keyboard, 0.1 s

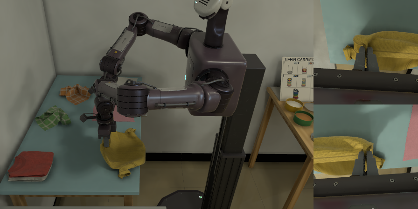R -190 862 1127, 0 100 0, -3 0 100, 4. L -184 864 934, 0 100 0, -3 0 100, 3. Base. Camera 1868, 2 57 82, 100 -4 0

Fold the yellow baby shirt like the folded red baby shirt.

R> d5 z2 L> d4 x3 B 5 0 0.0
